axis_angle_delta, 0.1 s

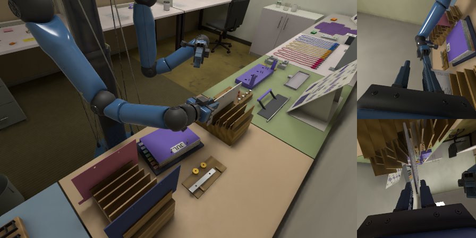R 557 163 190, -4 97 -26, -100 -2 6, 21. L 374 262 271, 58 -82 0, 0 0 -100, 32. Base. Camera 869 -364 656, -50 53 -68, 70 72 5

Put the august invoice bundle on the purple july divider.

right position: -0.1 2.2 -0.6; rotation: -0.43 -0.23 -0.87 0.1
left position: 0.0 0.1 0.0
base: 0.0 0.0 0.0
